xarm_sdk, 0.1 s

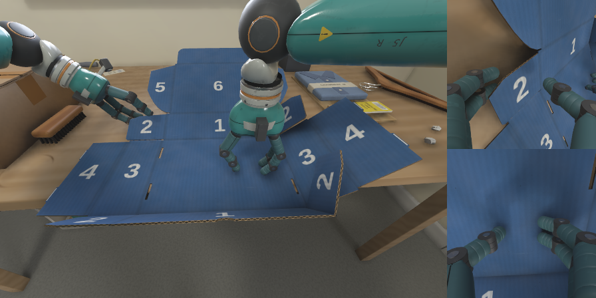R 440 -56 770, 1 -1 -100, 3 -100 1, 40, tips 0 -29 145, 12 28 147, -12 28 147. L 593 216 796, 16 -68 -72, -44 -70 56, 55, tips 0 36 145, 12 -36 146, -12 -35 146. Base. Head 0 42. Camera 191 -1 1038, 74 0 -67, 0 -100 0
right.set_servo_cartesian([439.9, -55.7, 769.5, 179.7, -0.3, 1.7])
right.set_gripper_position(267)
right.move_thumb(0.0, -28.8, 145.4)
right.move_index(11.5, 28.0, 146.7)
right.move_middle(-11.5, 27.9, 146.6)
left.set_servo_cartesian([593.3, 215.9, 796.0, 142.0, -24.1, -14.7])
left.set_gripper_position(369)
left.move_thumb(0.0, 36.4, 145.1)
left.move_index(11.5, -35.7, 146.4)
left.move_middle(-11.5, -35.4, 146.4)
base.move(0.0, 0.0, 0.0)
head.move(0.0, 42.0)

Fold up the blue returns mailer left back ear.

right.set_servo_cartesian([439.8, -55.7, 762.5, 179.7, -0.1, 1.7])
right.set_gripper_position(284)
right.move_thumb(0.0, -31.5, 146.3)
right.move_index(11.5, 27.5, 147.0)
right.move_middle(-11.5, 28.3, 146.6)
left.set_servo_cartesian([582.4, 208.2, 818.8, 141.0, -21.2, -11.2])
left.move_thumb(0.0, 36.6, 145.2)
left.move_index(11.5, -35.7, 146.3)
